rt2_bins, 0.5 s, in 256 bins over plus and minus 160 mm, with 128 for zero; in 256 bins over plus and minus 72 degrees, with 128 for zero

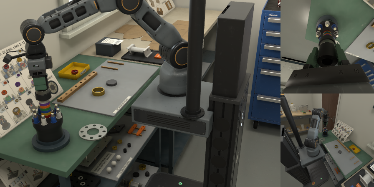R 429 394 1072, 1 0 -100, 56 -83 1, 46. Base. Camera -353 1289 1626, 36 -80 -47, -92 -40 -3

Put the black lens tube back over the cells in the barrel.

0 129 127 99 128 128 128 169 128 128 128
